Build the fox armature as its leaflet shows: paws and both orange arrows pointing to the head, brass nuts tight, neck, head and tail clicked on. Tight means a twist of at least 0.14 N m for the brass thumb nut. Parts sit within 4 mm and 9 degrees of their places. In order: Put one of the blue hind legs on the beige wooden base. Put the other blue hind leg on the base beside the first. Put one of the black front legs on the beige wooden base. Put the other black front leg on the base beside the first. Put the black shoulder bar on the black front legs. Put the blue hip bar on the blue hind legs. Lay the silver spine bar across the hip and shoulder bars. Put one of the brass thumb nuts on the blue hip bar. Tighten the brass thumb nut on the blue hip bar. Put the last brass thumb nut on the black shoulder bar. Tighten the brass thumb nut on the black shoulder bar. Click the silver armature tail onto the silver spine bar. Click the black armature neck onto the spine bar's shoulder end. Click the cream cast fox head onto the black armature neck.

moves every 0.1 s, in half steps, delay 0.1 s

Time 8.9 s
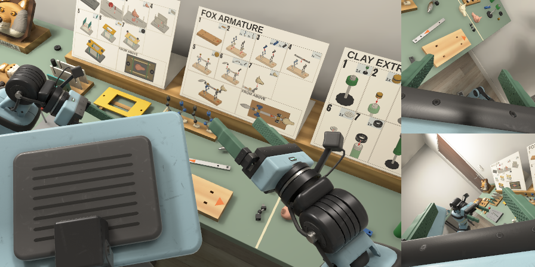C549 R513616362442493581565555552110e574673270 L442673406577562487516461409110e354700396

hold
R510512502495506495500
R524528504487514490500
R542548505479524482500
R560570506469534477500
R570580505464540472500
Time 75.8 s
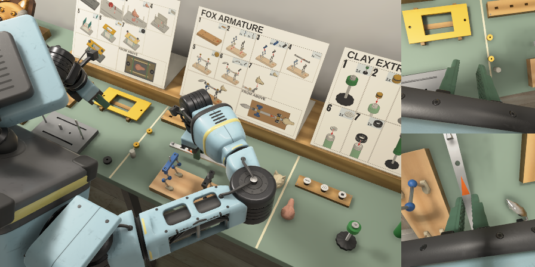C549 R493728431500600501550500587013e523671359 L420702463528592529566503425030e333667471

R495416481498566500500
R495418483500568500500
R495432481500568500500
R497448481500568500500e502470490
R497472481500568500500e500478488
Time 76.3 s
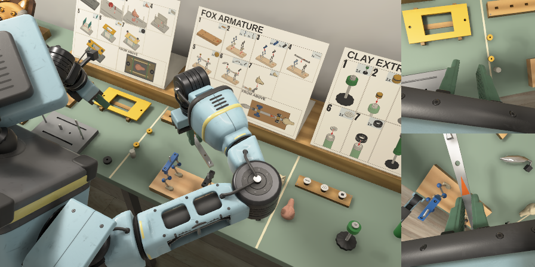C549 R491706425500600501592500539013e524661356 L420702463528592529566503425030e333667471

R495490481500566500500e502488488
R495500481500566500500
R495500483500568500500
R495498483500568500500
R497498481500566500500
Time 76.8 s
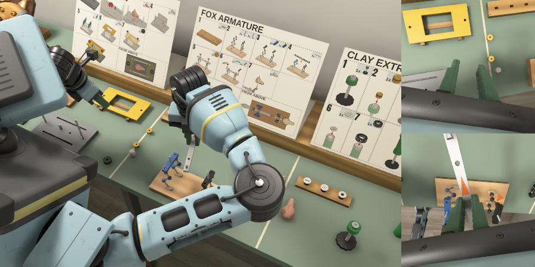C549 R490702420500600500597500475013e525658352 L420702463528592529566503425030e333667471

R497498481500566500500
R495500481500568500500e502492486
R495500481500568500500e503490484
R495498481500568502500e502496486
R497498483500568502500e503492484
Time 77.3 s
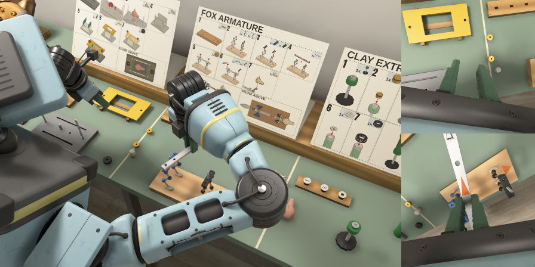C549 R489702415500600500562500422013e526657348 L420702463528592529566503425030e333667471

R497500481500566500500e503494484
R495498481500566500500
R495500481500568500500
R495498483500568500500
R495500481500566500500
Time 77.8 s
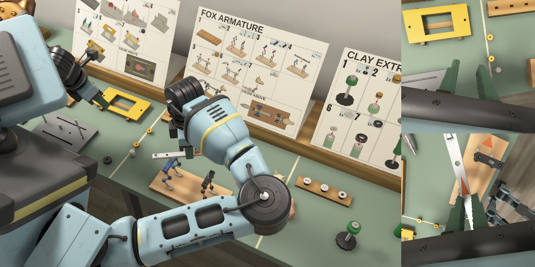C549 R488702410500600501502501400013e527656344 L420702463528592529566503425030e333667471

R497504483500558500500
R496510487500548500500e502498488
R499516492500530500500e502498490
R501518496500514500500
hold
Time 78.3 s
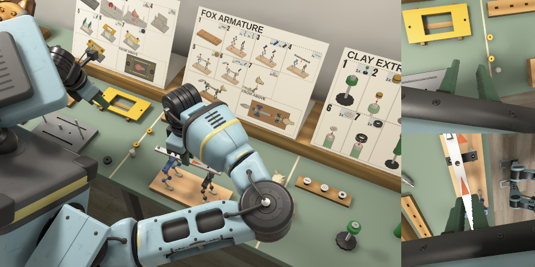C549 R487704406500600501455501411013e528656340 L420702463528592529566503425030e333667471

R500504500
hold
hold
R500504500
R502508500498500502500
R502508500
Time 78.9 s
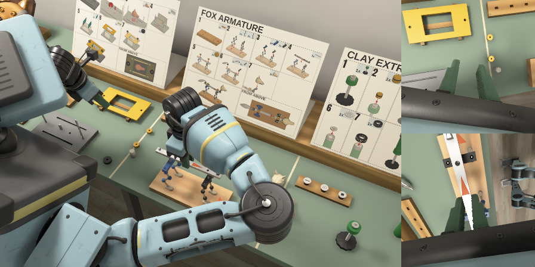C549 R487706406500600500453500412013e528656340 L420702463528592529566503425030e333667471

R500508500
R500512500
R500516500
R500516500
R500516500
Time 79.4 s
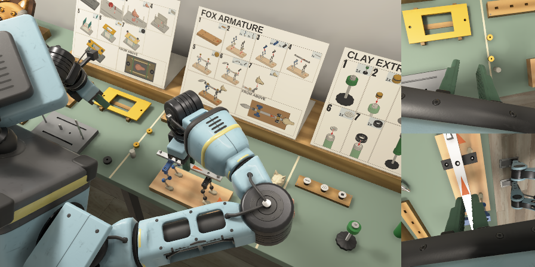C549 R487709406499600500453499412013e528658340 L420702463528592529566503425030e333667471

R500516500
R500516500
hold
hold
hold
R500502500500500500517
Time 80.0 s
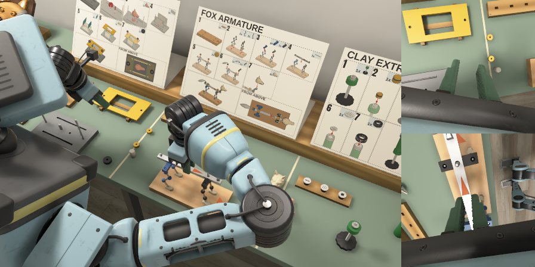C549 R487712406499600500453499412013e528660340 L420702463528592529566503425030e333667471

R500500500
hold
hold
hold
hold
R498476500500500500506
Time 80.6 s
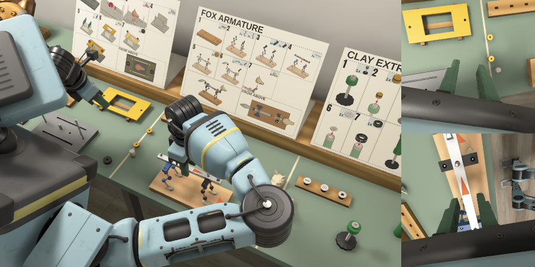C549 R487712406499600500453499412030e528660340 L420702463528592529566503425030e333667471

R495456507500494500500
R480460533500472500500
R466476559500450500500
R457494574500438500500e474486585
R453510577500434500500
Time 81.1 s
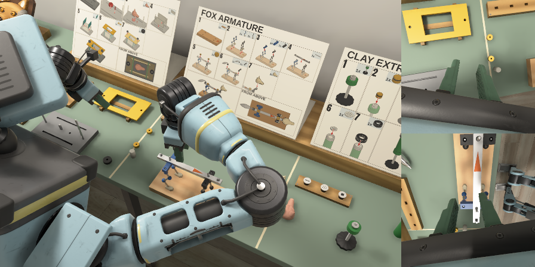C549 R482704415499600500478500402036e526656349 L420702463528592529566503425030e333666471

R453524577502432500500
R452536579502432500500
R452544579502434500500
R452546579500434500500
R454546580500432500500
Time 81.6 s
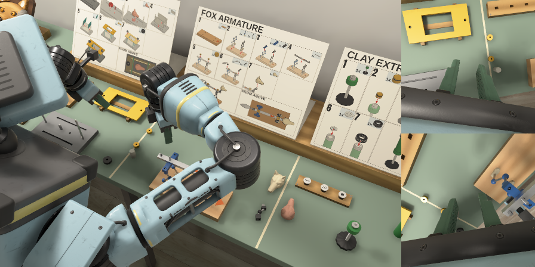C549 R468713437499600500542500409036e516659373 L420702463528592529566503425030e333667471

R452548579502432500500e444522570
R452548579502432500500
R455546578502434500500
R458544572502438500500
R463542563502446500500
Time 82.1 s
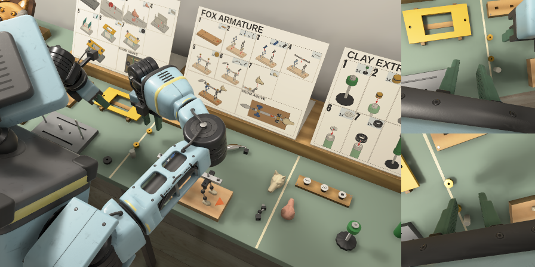C549 R455726458499600499588500453036e499666392 L420702463528592529566503425030e333667471

R479538541502466500500
R493532519502486500500
R499518504
R500506500
hold
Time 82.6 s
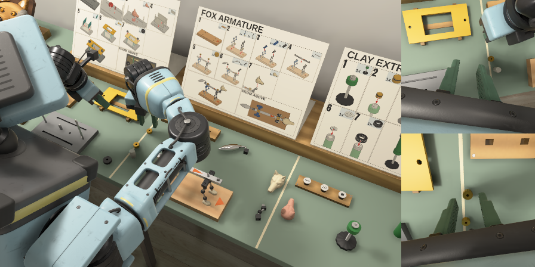C549 R451733466499600499596501473036e490672399 L420702463528592529566503425030e333667471

hold
R500514498
R499528496502500498500
R496534497
R498532500500500500500
R500524500
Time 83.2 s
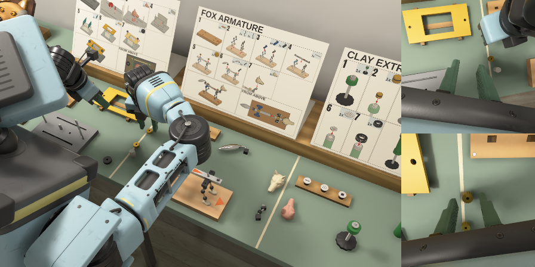C549 R451738465500600501596500473036e490674399 L420702463528592529566503425030e333667471

R500514498
R500506500
R500502500
hold
hold
R500500500500500500464
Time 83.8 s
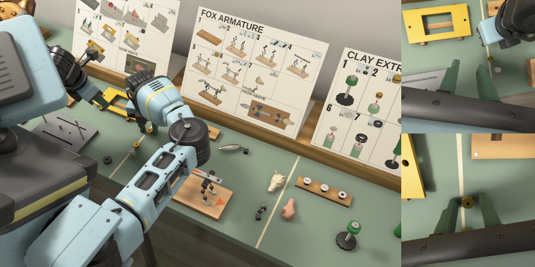C549 R451742465500600500596500473036e489676399 L420702463528592529566503425030e333667471

hold
hold
hold
hold
hold
R500478498500496500500
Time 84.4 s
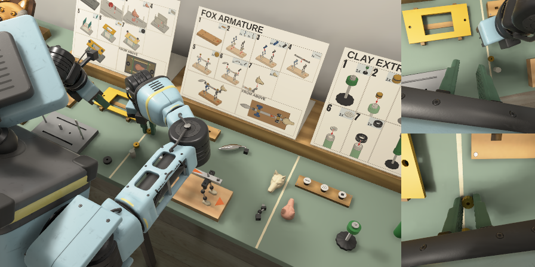C549 R451742465500600500596500473018e489676399 L420702463528592529566503425030e333667471

R503456492500486500500
R509448483500466500500
R510452475500448500500
R513462470500440500500
R513474468498436500500
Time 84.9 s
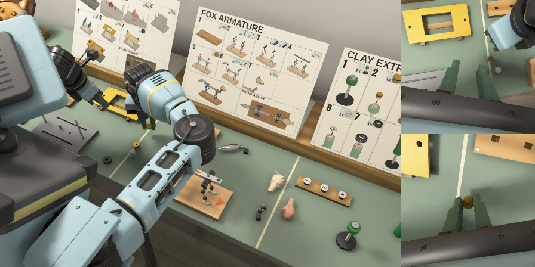C549 R452732462500600501600500497018e494671397 L420702463528592529566503425030e333667471

R515480468498436500500
R515480470500436500500
R513478470500434500500e524482480
R513478470498434500500
R513480468498436500500
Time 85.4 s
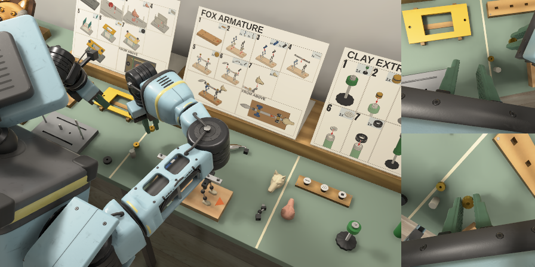C549 R456725453500600501583500556018e502667390 L420702463528592529566503425030e333667471

R513480468500436500500
R513478470500436500500
R513478470498436500500
R513480470498436500500
R515480468500434500500
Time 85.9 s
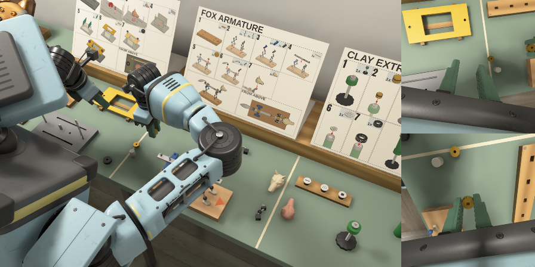C549 R460719444500600501534500594018e508664384 L420702463528592529566503425030e333667471

R515478468500434500500
R513478468498436500500e518484475
R513480470498436500500
R513480470500436500500
R513480468500436500500
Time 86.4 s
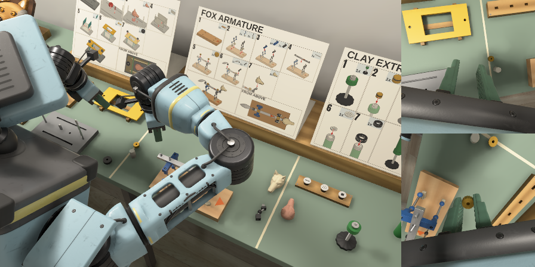C549 R464714436500600501473499596018e514661377 L420702463528592529566503425030e333667471

R513478468500434500500
R513478470498434500500
R515478470498436500500
R515480470500436500500
R513480468500436500500e512490474
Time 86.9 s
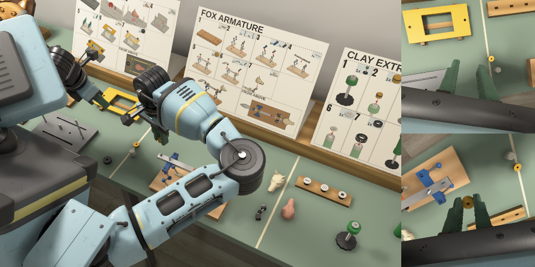C549 R467708427499600501421499562018e518661369 L420702463528592529566503425030e333667471

R513480468498436500500
R513480470498434500500
R513484470500434500500
R513488470500436500500
R513496470500440498500
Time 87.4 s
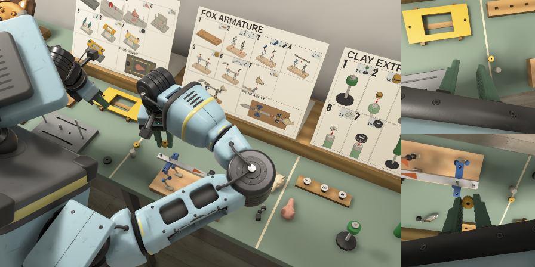C549 R471702418499600501400499504018e522660361 L420702463528592529566503425030e333667471

R512504476500448498500e510504475
R507514485498466500500e507506485
R503520492498482500500e506510491
R501514496e503508496
R500504498500498500500e500500498
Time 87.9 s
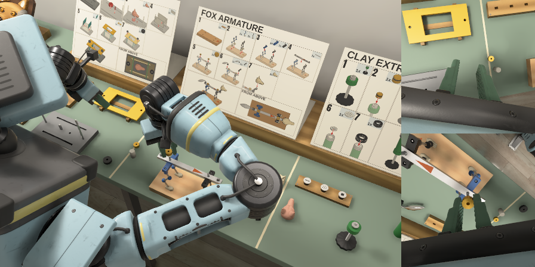C549 R473704413500600500407500464018e524662356 L420702463528592529566503425030e333667471

hold
hold
hold
hold
L499504480488506498540
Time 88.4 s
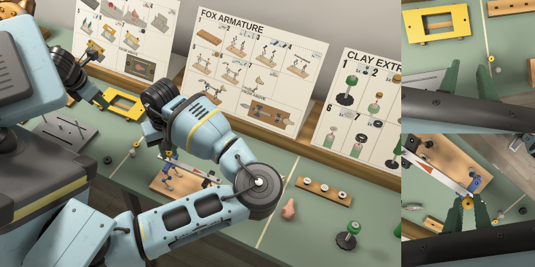C549 R474705412500600500407500463018e525662356 L420702463528592529566503425030e333666471

L497510457472512495540
L496510437459518493540
L497504418449522490540
L499490411441520486500
L500474411438518482500
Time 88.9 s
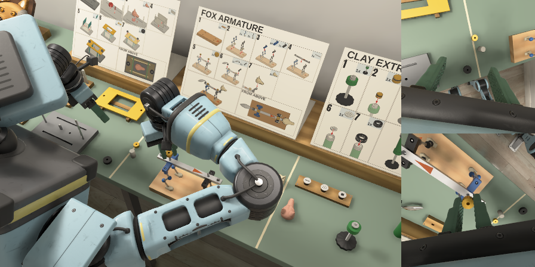C549 R474705412500600500407500463018e525662356 L420704449535594497556477420078e329673471

L503456417437514475500
L506440426437508473500
L510426439438502472500
L512416453438498470500
L515408472438492468500
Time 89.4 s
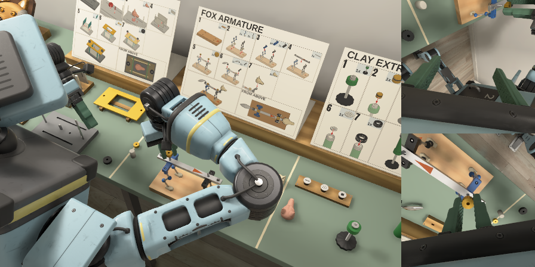C549 R474705412500600500407500463018e525662356 L422691428552565445536425445090e323685469

L518404489440486470500e484542487
L521402508440480472500e486536488
L522404524441476474500
L523414542441470478500
L527424557442466482500
